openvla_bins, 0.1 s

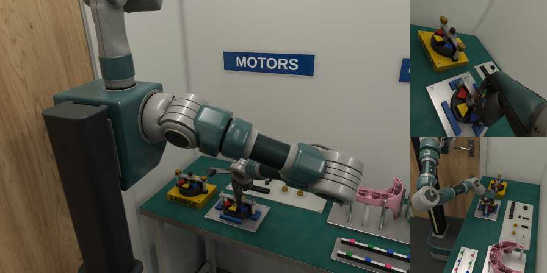R 113 214 1177, 5 89 44, 0 -45 90, 0, tips 17 37 102, 20 57 104, 6 44 68, -10 40 61, -21 40 55. Base. Camera 737, -7 -91 -41

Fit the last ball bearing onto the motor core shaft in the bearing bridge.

128 122 126 128 128 128 0 127 127 129 128 129 129 128 128 127 128 128 127 128 128 128 128 128 128
